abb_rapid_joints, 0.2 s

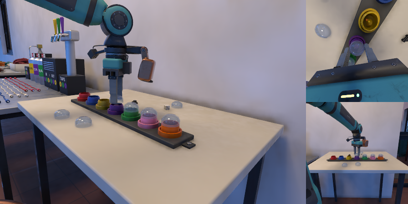R joints 37 -10 118 0 72 28, 439 -283 62, 0 0 -100, 91 42 0, 44. Camera 0 -680 191, 84 50 -23, 52 -86 4
MoveAbsJ [36.9,-10.4,118.4,0.1,72.3,28.0], vmax, fine, tool0;
g_MoveTo 44.3;

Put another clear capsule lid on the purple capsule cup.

MoveAbsJ [36.9,-10.3,118.9,0.1,71.6,28.0], vmax, fine, tool0;
g_MoveTo 39.2;
